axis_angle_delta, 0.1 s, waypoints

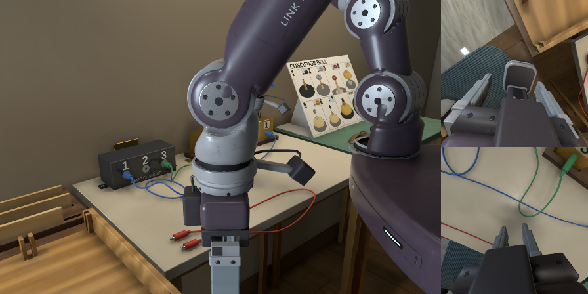R 335 -442 89, 10 0 -100, -16 -99 -1, 31. L 394 122 137, 0 0 -100, 0 -100 0, 94. Base. Camera 395 483 434, 1 -94 -34, -100 -1 -1

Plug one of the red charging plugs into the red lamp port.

right position: 4.2 8.3 0.0; rotation: 0.17 -0.10 0.98 11.2
left position: 0.0 0.0 0.0; rotation: -0.98 -0.18 -0.12 0.2
base: 0.0 0.0 0.0
